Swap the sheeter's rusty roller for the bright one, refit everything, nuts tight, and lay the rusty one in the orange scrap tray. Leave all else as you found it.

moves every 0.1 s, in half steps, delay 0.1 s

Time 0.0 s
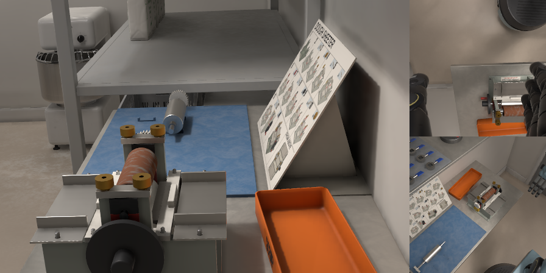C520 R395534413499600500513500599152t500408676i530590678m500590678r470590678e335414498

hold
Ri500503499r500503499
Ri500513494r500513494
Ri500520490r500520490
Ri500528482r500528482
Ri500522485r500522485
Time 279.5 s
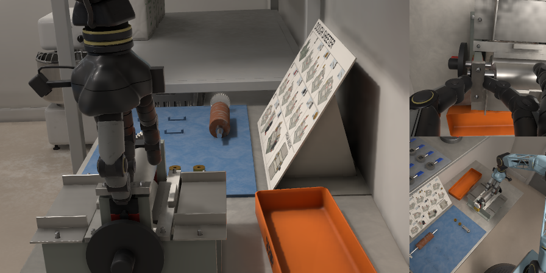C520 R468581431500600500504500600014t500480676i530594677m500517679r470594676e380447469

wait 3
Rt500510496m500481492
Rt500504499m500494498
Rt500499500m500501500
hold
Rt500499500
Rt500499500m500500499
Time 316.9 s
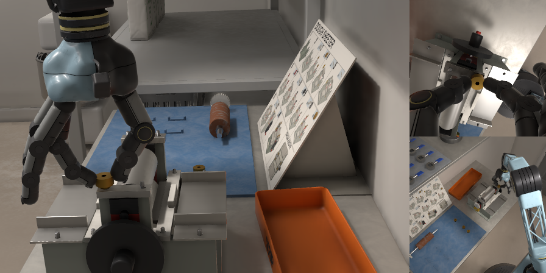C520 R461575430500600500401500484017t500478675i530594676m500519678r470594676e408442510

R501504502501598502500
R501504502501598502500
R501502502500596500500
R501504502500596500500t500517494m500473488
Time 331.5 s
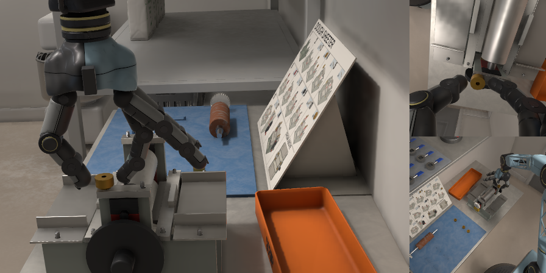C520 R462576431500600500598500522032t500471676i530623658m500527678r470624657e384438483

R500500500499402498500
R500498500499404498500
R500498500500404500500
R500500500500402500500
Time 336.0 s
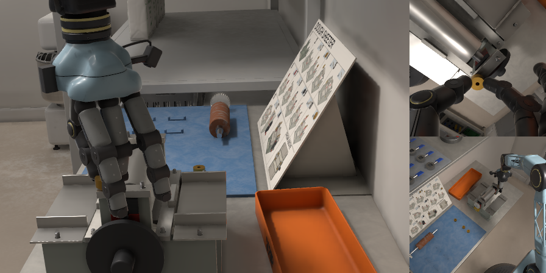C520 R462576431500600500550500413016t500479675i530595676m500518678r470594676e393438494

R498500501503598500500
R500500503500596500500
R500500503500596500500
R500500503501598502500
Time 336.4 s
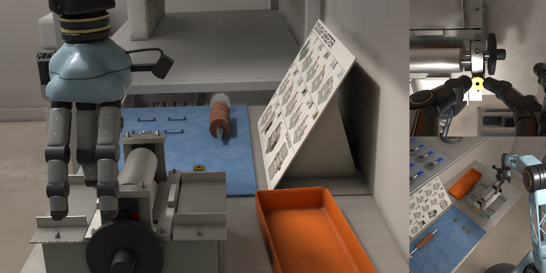C520 R462576430500600500481500402016t500479675i530595676m500518678r470594676e398439500

R500502503501598502500
R500502503501598502500
R500502503500598500500
R501502504501598502500
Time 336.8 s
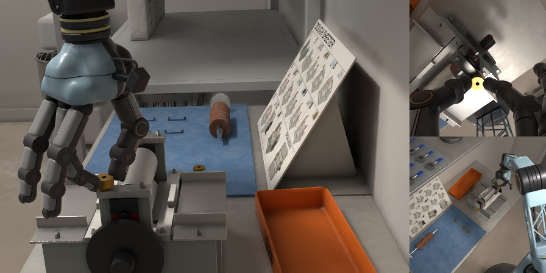C520 R462576430500600500420500439016t500479675i530595676m500518678r470594676e405441507

R501502504501598502500
R501502504501596502500
R501502504500576500500
R503502503500538500500
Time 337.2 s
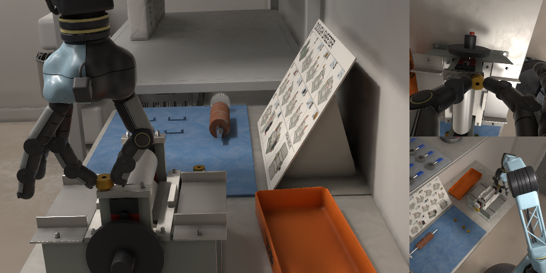C520 R461576430500600500400500507016t500479675i530595676m500518678r470594676e411444514

hold
hold
R503502503500536500500
R503502503501574502500
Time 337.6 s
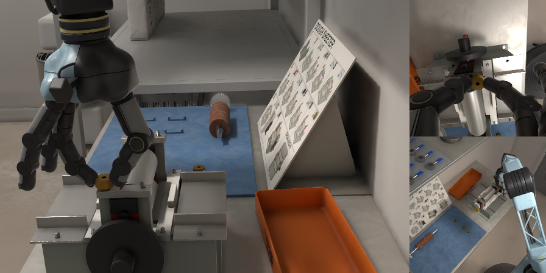C520 R461576430500600500403500525016t500479675i530595676m500518678r470594676e412445515

R503502503501566502500
R503502503500530500500
hold
hold
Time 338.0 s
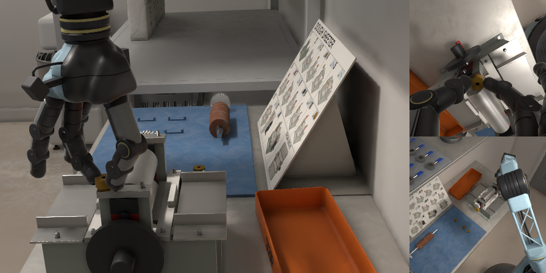C520 R461576430500600500420500560016t500479675i530595676m500518678r470594676e416448519

R503502503503536500500
R503502503503574500500
R503504503500566500500
R503502503500530500500
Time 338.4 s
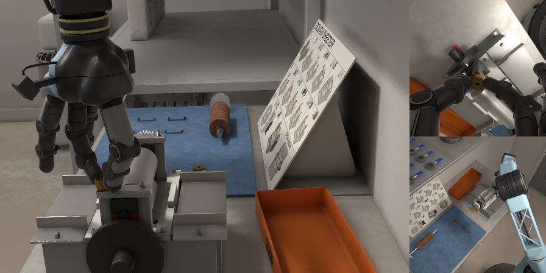C520 R461576430500600500439500579016t500479675i530595676m500518678r470594676e418450521

hold
hold
Rt500524489m500463480
Rt500511496m500482493
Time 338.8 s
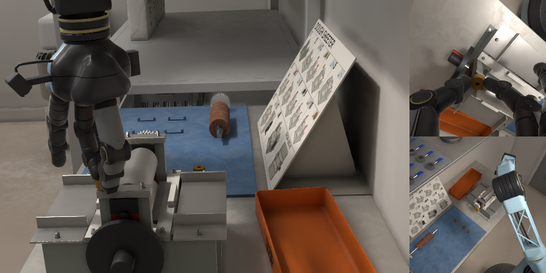C520 R461576430500600500450500587018t500478675i530595676m500519678r470594676e419451523

Rt500499500m500499500
Rm500501500
hold
Rt500499500
Rt500498500i500502499m500501500r500502499
Rt500494500i500507497m500506500r500507497
Rt500493500i500518490m500507500r500518490
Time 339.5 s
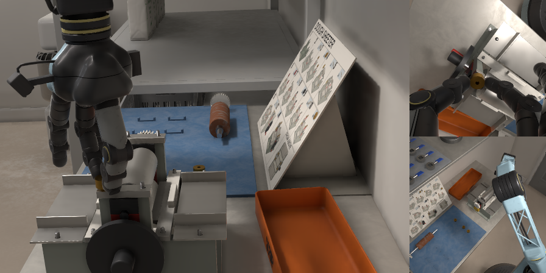C520 R462576431500600500450500586022t500475676i530595675m500521678r470595676e419451523

Rt500495500i500520488r500520488
R500500500t500499500i500519487m500502500r500518488
Ri500514490r500514490
Ri500509493r500510493
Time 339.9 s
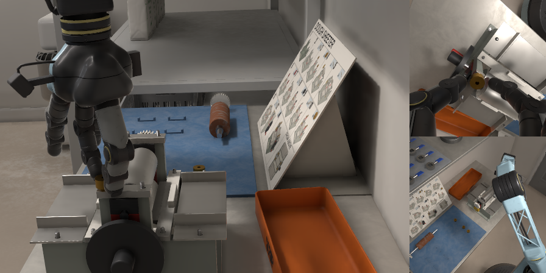C520 R462576431500600500450500586033t500470676i530617663m500527678r470616664e419451522

Rr500507495
Ri500503498
R500500500500498500500
R500500500500472500500r500501499
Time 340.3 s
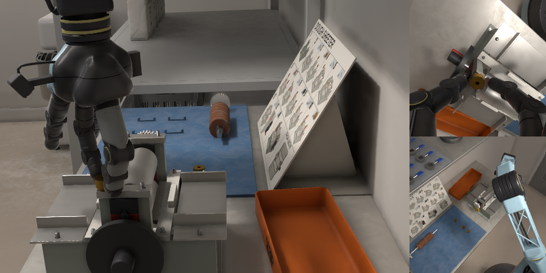C520 R462576431500600500449500586032t500471676i530625657m500527678r470624658e419451522

R500500500500434500500
R499498498499410498500
R499498498499404498500
R498498501499404498500
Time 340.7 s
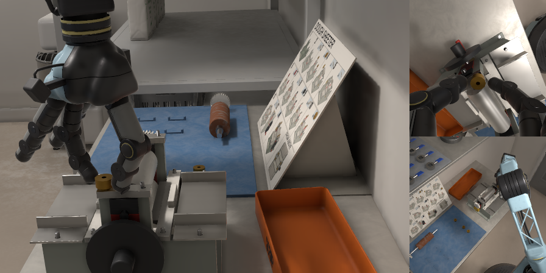C520 R462576431500600500415500552032t500471676i530625657m500527678r470625657e416448519

R500498500499404498500
R500498500499422498500t500502500m500497500
R500498500500460500500t500504500m500495500
Rm500495500
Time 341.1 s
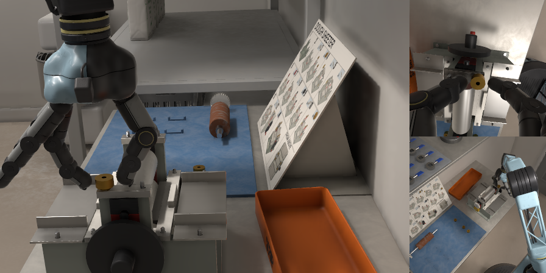C520 R462576431500600500400500493030t500472675i530625657m500526678r470625657e410444513

R500500500500500500500t500504500m500495500
R500500500t500504500m500495500
Rt500504501m500499500
Rt500504500
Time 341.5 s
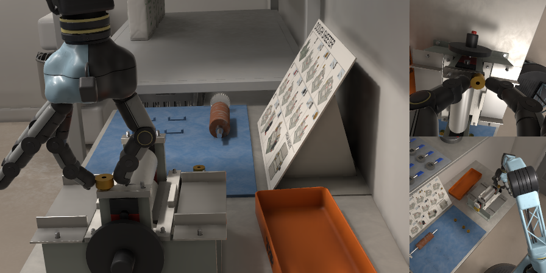C520 R462576431500600500400500492022t500476676i530625657m500522679r470625657e410444512

Rt500508497i500498501m500485494r500497502
Rt500517492i500495504m500469486r500494505
Rt500526487i500492507m500457476r500493506
R500500500500518500500i500492506m500459478r500492506
R500500500500554500500i500494505m500459477r500492506
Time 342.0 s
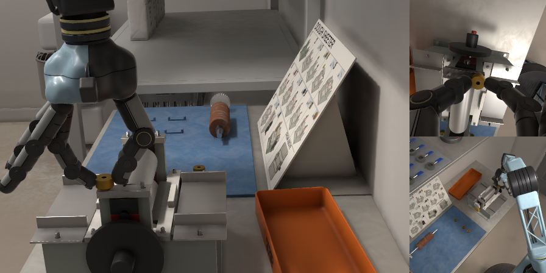C520 R462576431500600500400500492017t500479675i530617664m500519678r470620661e410444513

R500500500500568500500t500521491i500493505m500465483r500492506
R500500500500544500500i500493505r500492505
Rt500524489m500461479r500492505
Ri500498501r500492505
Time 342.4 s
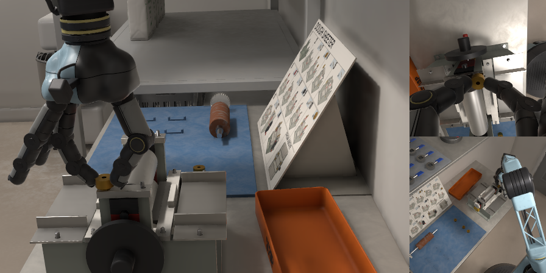C520 R462576431500600500404500528017t500479675i530609669m500519677r470611668e413446516

Rt500519492i500499501m500468485r500492505
R500500500500514500500t500513495i500498501m500476490r500492505
R500500500501550502500t500510497i500501499m500480493r500492504
R500500500501574502500t500512496m500478492r500495502
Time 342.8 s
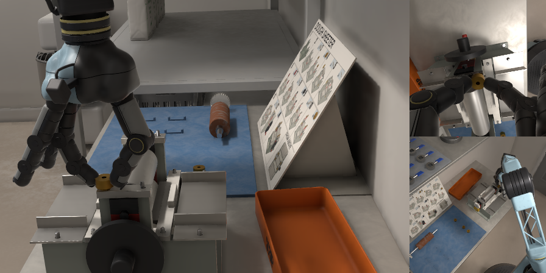C520 R462576431500600500405500532017t500479675i530605672m500519677r470601674e413446516

R500500500500554500500t500515494i500499500m500474489r500498501
R500500500500522500500t500518492i500497501m500470486r500498500
Rt500521491m500467484
Rt500516493i500494503m500474488r500497501
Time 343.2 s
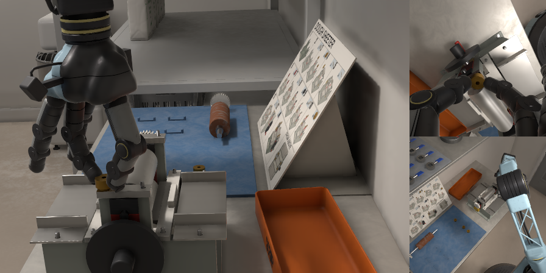C520 R462576431500600500423500564017t500478675i530604672m500519678r470596676e417448520

R500500500500506500500t500511496i500493503m500481492r500497501
R500500500500538500500r500499501
R500500500500572500500
R500500500500564500500t500513495i500498501m500478491r500501500
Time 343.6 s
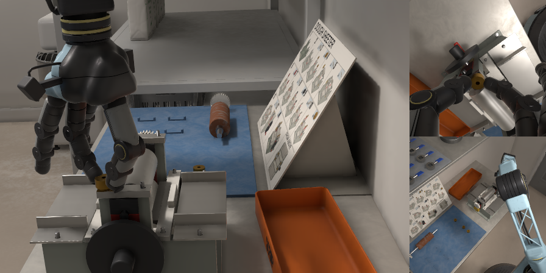C520 R462576431500600500431500572017t500478675i530596676m500519678r470593677e418449521

R500500500500530500500t500516493m500474488
Rt500519492m500470486r500501499
Rt500517493i500498501m500473488r500499500
Rt500511496i500497501m500482493
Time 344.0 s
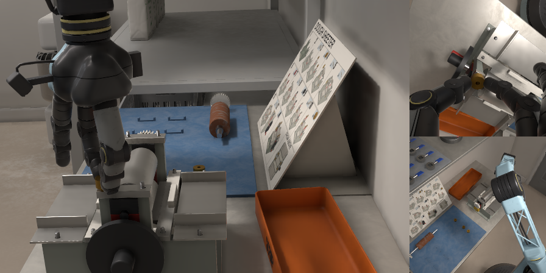C520 R462576431500600500454500589017t500478675i530594677m500519678r470594677e420451523

Rt500505498i500499500m500492497
Rt500499500i500501499m500499500r500501500
Ri500502499m500501500
hold
Rt500499500i500501500
Rt500498500m500501500
Rt500495500i500506498m500505500r500505498
Rt500494500i500516491m500507499r500517491
Ri500522487m500505500r500521488
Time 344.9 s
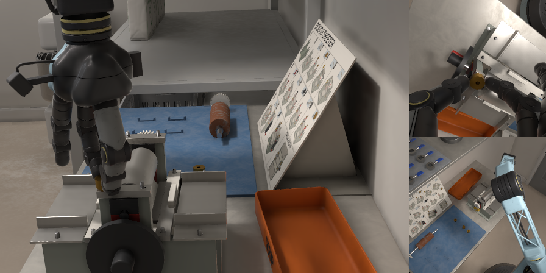C520 R462576431500600500454500589026t500474675i530598675m500523678r470597676e420451523

Rt500499500i500520487m500502500r500520487
Ri500515489r500513491
Ri500508493r500510492
Ri500505496r500506494
